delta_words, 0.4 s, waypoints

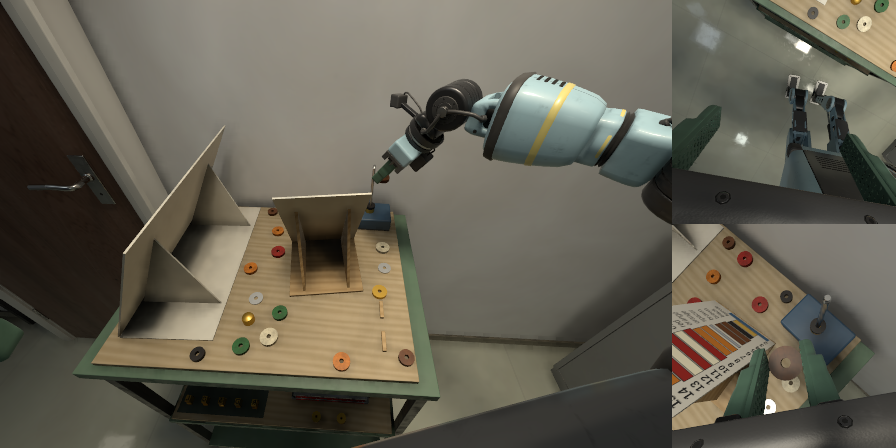R 106 339 534, -42 84 34, 62 0 78, 29. L -276 172 66, 0 100 0, 98 0 21, 110. Base. Head -12 43. Camera 561, 0 68 73, 100 0 0

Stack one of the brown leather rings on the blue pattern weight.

R left 10 down 3 away 74 cw 8 tipright 1 close 5 L right 0 tipaway 0 B500500500
